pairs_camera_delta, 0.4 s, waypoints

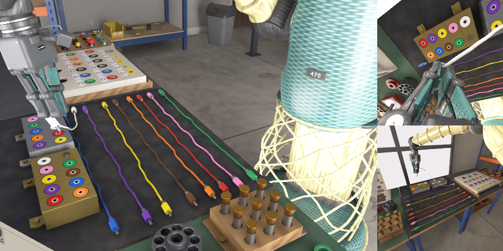R -270 -36 658, 17 88 45, 26 -48 84, 8. Base. Camera 531, 0 -86 -51

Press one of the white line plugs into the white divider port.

position x=-35 y=-19 z=+31 rotation rx=+2.3 ry=-24.9 rz=+6.6 grip=-8 | base forward=+0 left=+0 turn_left=+0.0
